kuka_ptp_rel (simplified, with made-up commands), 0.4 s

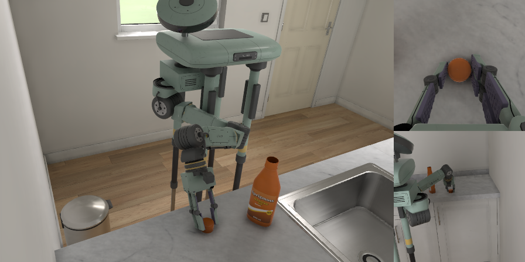R joints -119 86 67 99 124 96 -58, 380 626 28, 2 59 -81, 100 -3 0, 38. Torso joints 591. Camera 747 1144 679, -45 -75 -49, -87 48 7

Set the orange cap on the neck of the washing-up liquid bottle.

PTP_REL {A1 2.63, A2 8.08, A3 -2.88, A4 -5.87, A5 -4.49, A6 5.01, A7 -3.74}
GRIP(0.1)
SET_torso({t1 -1.0})
